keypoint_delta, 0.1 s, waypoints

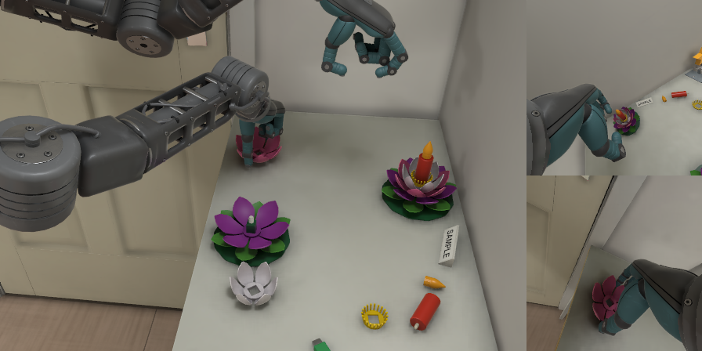R -9 623 835, 0 100 0, 42 0 91, 50, tips 15 2 125, 16 90 126, 6 44 69, -10 40 62. L 142 402 707, -1 100 -6, -99 0 10, 25, tips 16 -19 107, 16 -75 107, 6 -43 74, -10 -40 66. Base. Camera 647, 0 64 77, 100 0 0

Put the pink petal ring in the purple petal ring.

R500477493507500512493501485t500504500i499497500m500500500r500500499 L500500500496501501505501500t500499500i500500501m500500500r500500499
